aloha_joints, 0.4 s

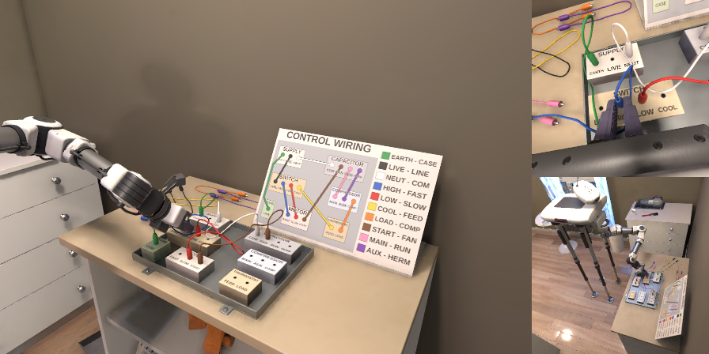R joints -31 81 107 125 -31 -88 -101, 698 -205 56, 66 0 -75, 0 -100 0, 11. Torso joints 672. Base. Camera 90 -835 560, 78 49 -39, 53 -85 1
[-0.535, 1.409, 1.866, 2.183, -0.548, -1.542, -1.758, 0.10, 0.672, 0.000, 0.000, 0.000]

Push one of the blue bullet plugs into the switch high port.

[-0.536, 1.408, 1.861, 2.183, -0.552, -1.542, -1.755, 0.21, 0.672, 0.000, 0.000, 0.000]
